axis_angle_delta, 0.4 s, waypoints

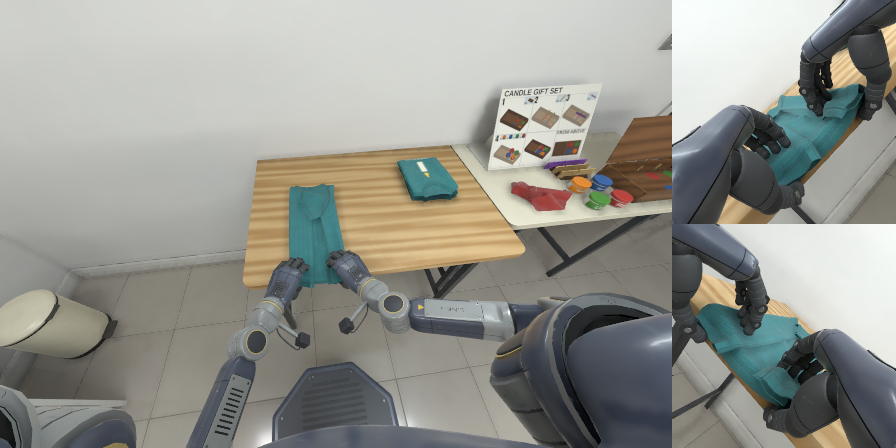R 414 -53 804, 44 24 -87, 77 40 50, 42, tips 15 17 124, 21 74 125, 4 75 125, -12 75 122, -27 76 109. L 409 49 806, 51 -24 -82, -74 37 -57, 43, tips 15 -18 124, 21 -76 125, 4 -76 125, -13 -77 122, -28 -78 109. Base. Head -8 52. Camera 106 -11 1439, 61 -8 -79, -14 -99 0

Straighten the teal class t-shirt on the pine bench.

right position: -0.5 -0.2 0.4; gripper: 2.1; thumb: 0.2 1.9 -0.4; index: -0.1 -1.1 -0.2; middle: 0.1 -0.6 -0.1; ring: 0.0 -0.7 0.0; little: 0.0 -0.7 0.0
left position: -0.4 0.1 0.4; rotation: -0.26 0.87 -0.42 0.1; gripper: 0.0; thumb: 0.4 -3.7 -1.1; index: 0.0 2.2 -0.5; middle: 0.1 1.3 -0.3; ring: 0.0 1.0 0.0; little: 0.0 0.9 0.0
base: 0.0 0.0 0.0
